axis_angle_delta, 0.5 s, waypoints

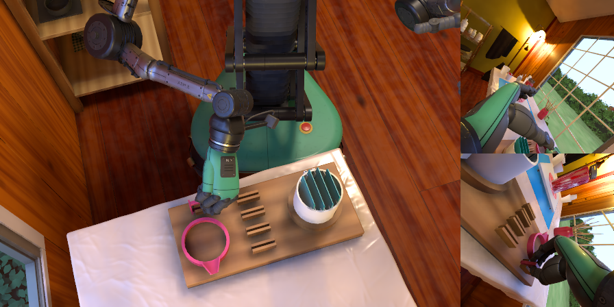R 548 -161 812, 14 -51 -85, 96 28 -1, 3, tips 15 36 124, 23 55 125, 6 54 126, -10 40 63, -21 40 57. L 439 216 1142, 35 -93 -13, -93 -33 -17, 96, tips 15 12 123, 21 -106 124, 4 -106 125, -13 -107 122, -28 -104 102. Camera 880 -88 1716, -44 -3 -90, 0 100 -3

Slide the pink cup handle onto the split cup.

right position: 0.0 0.0 2.5; rotation: 0.01 0.03 1.00 0.5; gripper: 0.0; thumb: 0.2 1.6 -0.6; index: -0.2 -0.8 -0.3; middle: -0.1 -0.8 -0.4; ring: 0.0 0.1 -0.5; little: 0.0 0.1 -0.3
left position: 0.0 0.0 0.0
